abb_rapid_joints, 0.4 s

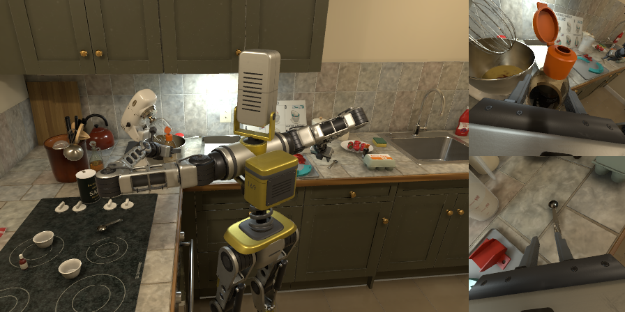R joints 51 120 -91 115 -144 47 107, 212 -663 55, 21 -63 -74, -95 -31 -1, 32. L joints 86 74 -89 119 -49 25 -47, 455 138 224, 42 -84 -34, -89 -45 0, 59. Torso joints 475. Base. Camera -845 733 842, 73 -53 -42, -59 -81 1
T_ROB_R: MoveAbsJ [50.8,119.6,-91.0,115.5,-144.0,46.7,106.6], vmax, fine, tool0;
T_ROB_R: g_MoveTo 31.6;
T_ROB_L: MoveAbsJ [86.4,73.9,-89.4,119.1,-48.7,25.4,-47.0], vmax, fine, tool0;
T_ROB_L: g_MoveTo 59.2;
Set_torso [475.2];
Set_base [0.0,0.0,0.0];

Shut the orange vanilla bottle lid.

T_ROB_R: MoveAbsJ [50.8,118.2,-82.3,123.6,-140.7,45.6,97.8], vmax, fine, tool0;
T_ROB_R: g_MoveTo 4.0;
T_ROB_L: MoveAbsJ [86.3,73.3,-88.9,118.1,-48.0,26.1,-47.6], vmax, fine, tool0;
T_ROB_L: g_MoveTo 49.0;
